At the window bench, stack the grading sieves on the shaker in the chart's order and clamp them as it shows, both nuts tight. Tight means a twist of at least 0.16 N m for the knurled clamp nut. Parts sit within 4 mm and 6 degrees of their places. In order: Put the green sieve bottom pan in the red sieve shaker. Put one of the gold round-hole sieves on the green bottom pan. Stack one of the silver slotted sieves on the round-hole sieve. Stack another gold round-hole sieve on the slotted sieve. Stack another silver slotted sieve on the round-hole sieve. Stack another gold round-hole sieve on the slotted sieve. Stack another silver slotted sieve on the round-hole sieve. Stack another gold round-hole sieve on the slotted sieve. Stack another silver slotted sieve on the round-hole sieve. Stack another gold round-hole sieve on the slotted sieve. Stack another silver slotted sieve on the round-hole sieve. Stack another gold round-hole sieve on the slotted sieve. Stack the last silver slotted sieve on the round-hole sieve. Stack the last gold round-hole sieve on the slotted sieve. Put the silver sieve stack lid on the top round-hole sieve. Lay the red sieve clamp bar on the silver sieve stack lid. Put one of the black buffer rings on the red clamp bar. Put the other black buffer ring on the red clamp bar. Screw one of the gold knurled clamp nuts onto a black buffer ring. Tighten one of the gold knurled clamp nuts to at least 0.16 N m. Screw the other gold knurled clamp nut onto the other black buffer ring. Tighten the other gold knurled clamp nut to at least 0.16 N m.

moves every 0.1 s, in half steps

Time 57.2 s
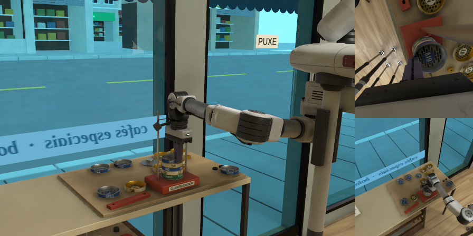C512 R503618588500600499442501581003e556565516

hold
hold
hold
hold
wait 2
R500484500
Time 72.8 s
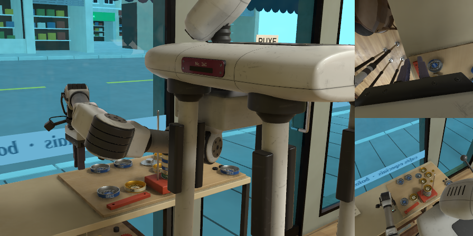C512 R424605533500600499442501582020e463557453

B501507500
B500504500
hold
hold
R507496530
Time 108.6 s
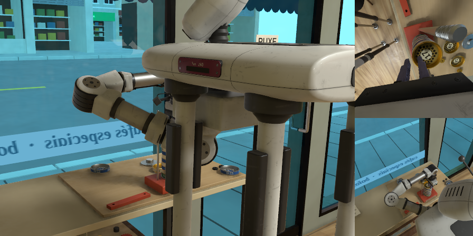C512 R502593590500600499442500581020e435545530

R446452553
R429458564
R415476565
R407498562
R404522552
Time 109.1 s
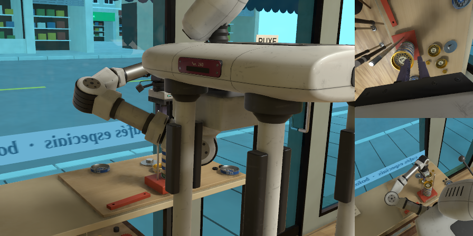C512 R484585605500600499442501581020e435547532

R403540544
R407556538
R409566534
R412572532
R414574529
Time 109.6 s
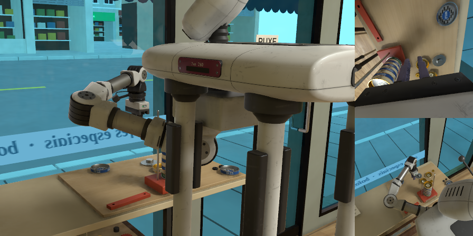C512 R460599614500600499442501581020e431557531

R416576529
R416576529
R416576529
R416576529
R418578527
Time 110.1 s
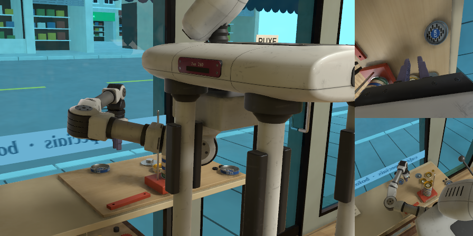C512 R439618621500600499442501581020e429568532

R424576527
R444570521
R463558513
R483536507
hold
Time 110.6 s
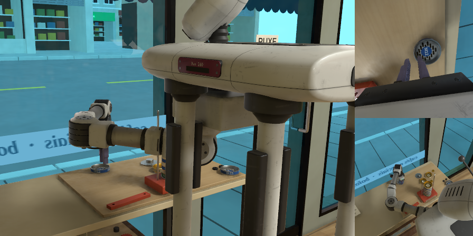C512 R426633625500600499442501581020e429576536

R500502502
hold
hold
R500520500
R500538502
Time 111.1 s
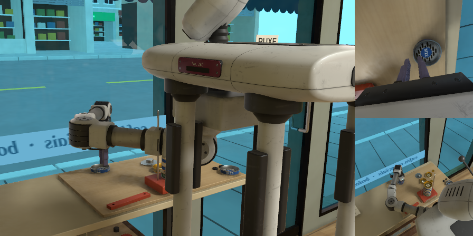C512 R426636626500600499442501581020e429576536

R500544502
R500536502
R500520500
hold
R500500500
R500500500500500500480
hold
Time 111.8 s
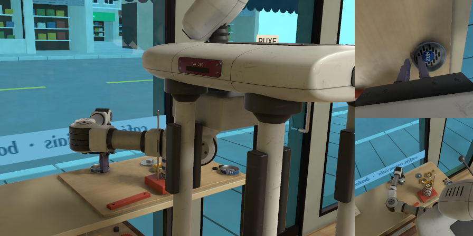C512 R426642626500600499442500581020e429580536

hold
hold
hold
hold
R500498500
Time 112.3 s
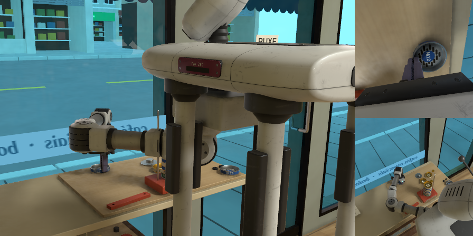C512 R426642626500600499442500581004e429580536

R500488500
R500474500
R500454500
R500444500
R500460500
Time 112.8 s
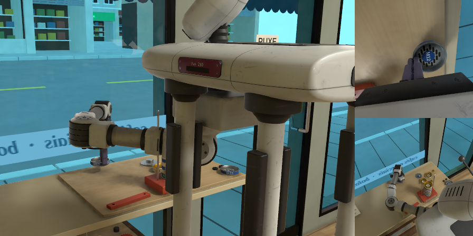C512 R426633626500600499442500581004e429576536

R500484500
hold
R500500500
R504496498
R521480490
R543460482
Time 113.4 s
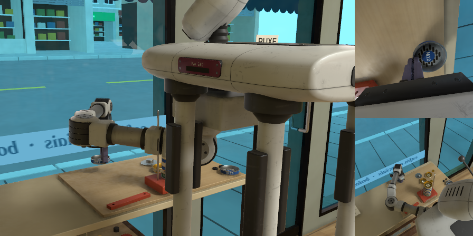C512 R427631625500600499442501581004e429574535

R562440475
R572430470
R576426468
R578426467
R578426467
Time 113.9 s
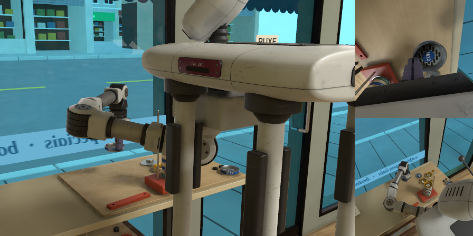C512 R445614618499600500442500581004e429565530

R578426467e505468490
R578426467
R578426467
R578426467
R580430467
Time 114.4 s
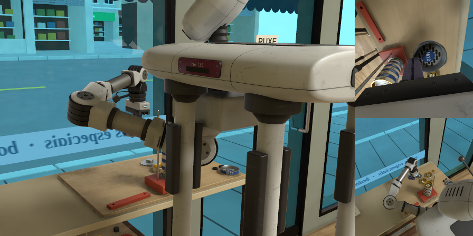C512 R465595610499600500442500581004e431555528

R583440463
R589452456
R592472450
R594488446
R594500444
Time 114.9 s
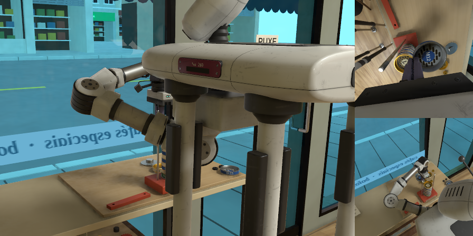C512 R487585598499600500442500581004e435546528

R588504446
R571512456
R552518470
R527518486
R510514495
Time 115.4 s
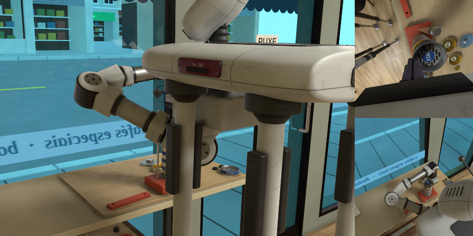C512 R503588589500600499442500581004e436542530

R500508500
R500504500
hold
hold
R500512500
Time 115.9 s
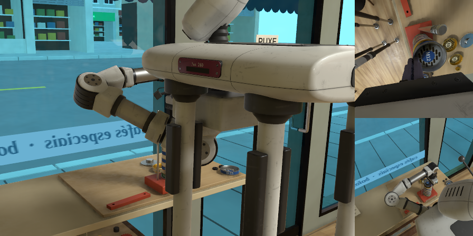C512 R503589589500600499442501581004e436543530

R502522500
R502524500
R500518500502500500500
R500514500
R500510500500500500516
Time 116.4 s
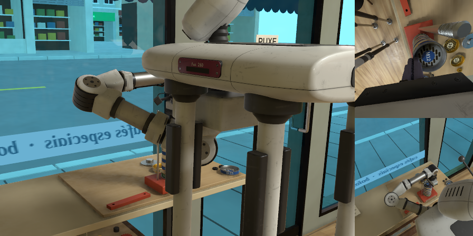C512 R503595589500600500442500581004e435544530

hold
hold
R500500500
hold
hold
R500484500
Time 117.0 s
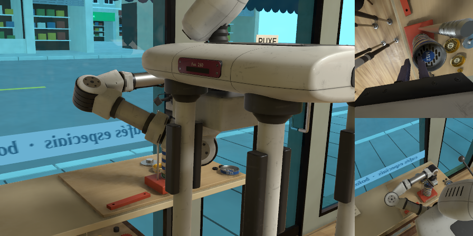C512 R503595589500600499442501581020e435545530

R498470504
R496462524
R492466549
R491472579
R486478598
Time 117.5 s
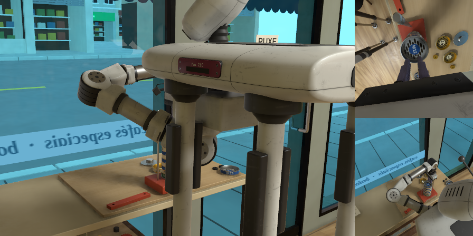C512 R502586601500600499442501581020e438541536

R487484607e519508581
R489494609e518528589
R497520607e519534587
R504546598
R511568585
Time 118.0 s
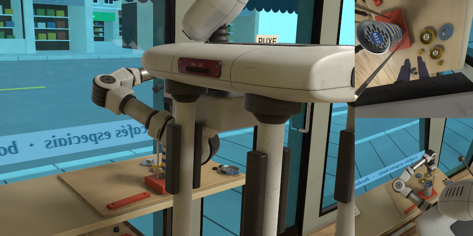C512 R500591627500600499442501581020e443546557

R514580573
R518588569
R520590567
R522592564
R519592563
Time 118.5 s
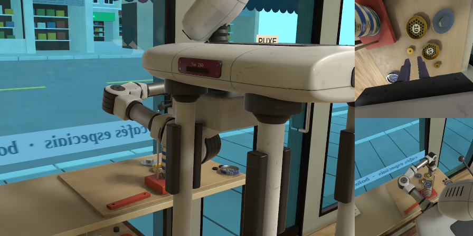C512 R505613644500600499442501581020e449556572

R517594559
R517592553
R513580537
R508564521
R503538508
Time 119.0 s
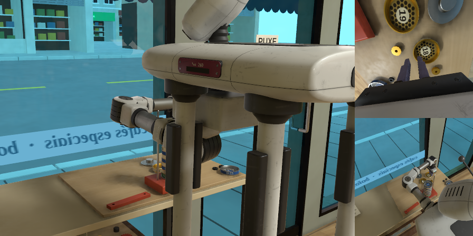C512 R508632654500600499442501581020e454567581

R500516502
hold
hold
hold
R500520500
R500540498
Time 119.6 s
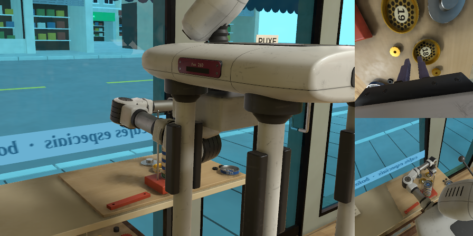C512 R508634654500600500442500581020e454569582

R500546498
R500536500
R500520500
hold
R500500500
R500500500500500500480
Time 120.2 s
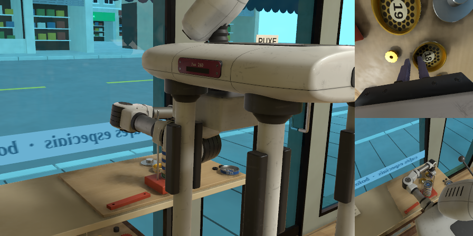C512 R507642653500600499442500581020e454572582

hold
hold
hold
hold
hold
R500498500
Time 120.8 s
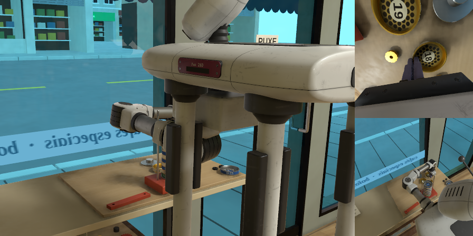C512 R507642653500600499442500581004e454572582

R500488500
R500474500
R500454500
R500444500
R500460500
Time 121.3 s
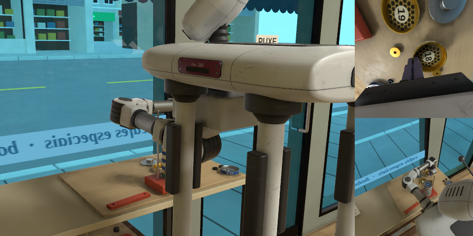C512 R508633653500600500442500581004e454568581

R500484500
hold
hold
R490478481
R483456459
R473436442
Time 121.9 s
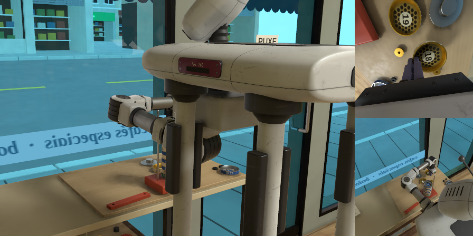C512 R506628650500600500442500581004e451565578

R470428434
R468424432
R468424430
R468422428
R468422428
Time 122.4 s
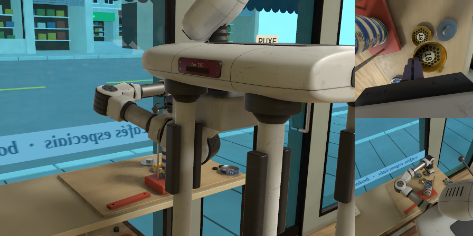C512 R498609632500600500442500581004e442554562

R470422430e474472432
R474424430
R484424425
R495430420
R513442415
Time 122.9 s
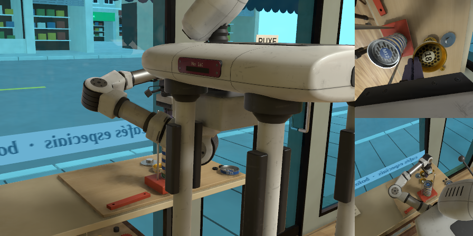C512 R493590614500600500442500581004e437547544

R530458409
R540470408
R539478412
R532492429
R522506450
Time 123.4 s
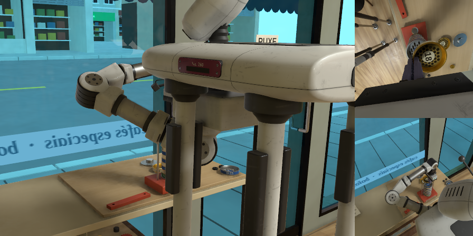C512 R502583592500600500442500581004e436542532

R512512475
R505512492
R502508500
hold
hold
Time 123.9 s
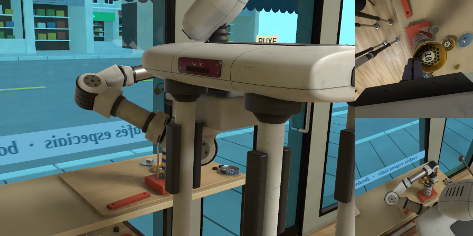C512 R503585589500600499442501581004e436543531

R500500500
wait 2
R500512500
R502524498
R502526498
R500518500
R500514500
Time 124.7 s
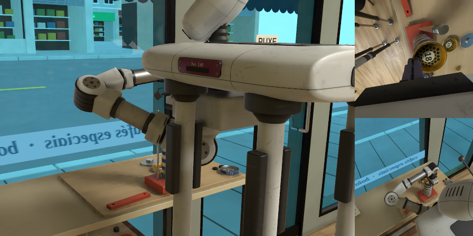C512 R503590589500600499442501581004e435545531

R500510500502500500516
R500506500
R500502500500500500500
hold
hold
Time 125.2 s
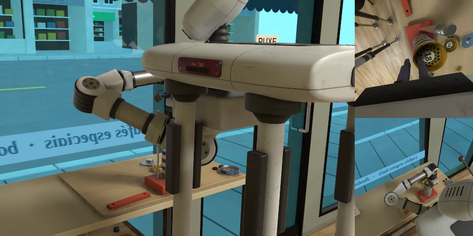C512 R503591589500600499442500581020e435546531

hold
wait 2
R500484500
R500468500
R500456500
R500456500
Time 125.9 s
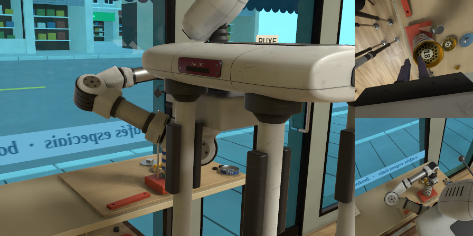C512 R503586589500600500442500581020e436544531

R500470500
hold
hold
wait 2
B499500500
B493499500
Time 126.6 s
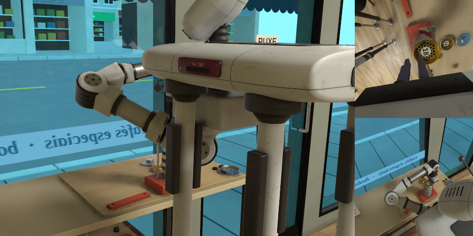C512 R503582589500600500442500581020e436542531

B481497500
B466494501
B453491501
B444490501
B438489500
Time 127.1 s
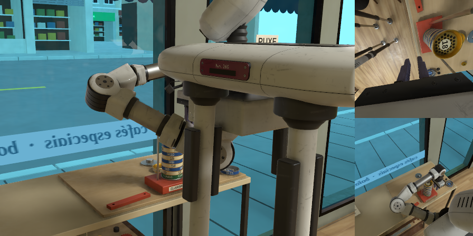C512 R516582576500600499442501581020e449542518

B435488501
B436488501
B442490501
B450491500
B461493501
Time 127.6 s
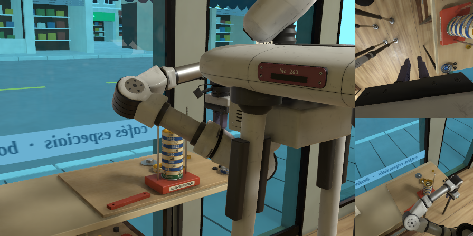C512 R538582553500600500442500581020e471542496

B474495501
B488498500
hold
hold
hold
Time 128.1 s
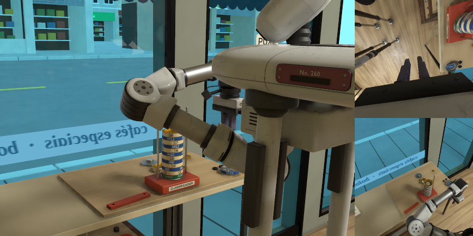C512 R543582549500600499441500581020e476542491

hold
hold
hold
R508510527
R517522557
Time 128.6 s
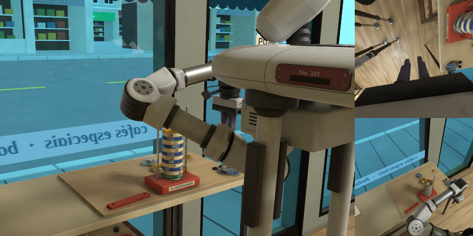C512 R543583550500600499441501581020e477542492

R525542580
R526554588e516526591
R528562590e515548601
R528562592e520544595
R528562594e527532584
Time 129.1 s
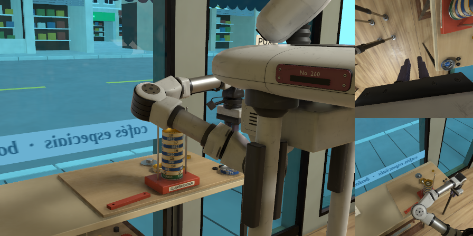C512 R550596572500600499441501581020e481548515

R528562594
R528562592
R528562592
R528560594
R530560594
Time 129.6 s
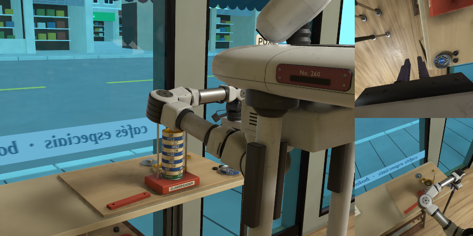C512 R557612596500600499441501581020e491555535

R530558596
R528556596
R528556596
R528558588
R522556568
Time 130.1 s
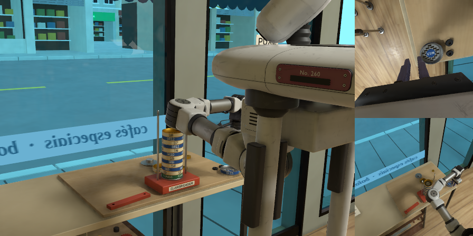C512 R564626619500600499441501581020e506565551

R512550545502502500500
R506530522
R501514508
hold
hold
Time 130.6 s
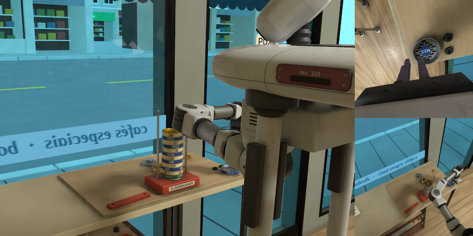C512 R565634625500600500442500582020e510569555

hold
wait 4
R498518500
R494536499
R496544496
R498536498
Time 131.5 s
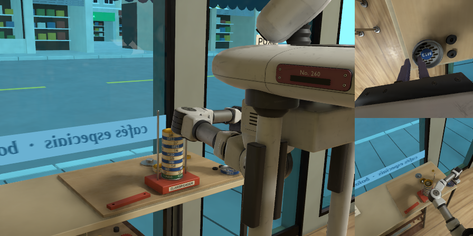C512 R565639625500600500442500582020e509572554

R500518500
R500506500
hold
R500500500500500500480
hold
hold
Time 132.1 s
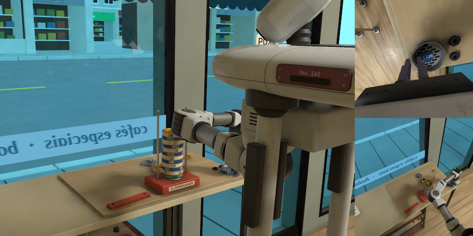C512 R565642625500600500442500582010e509573555

hold
hold
hold
R500494500
R500484500
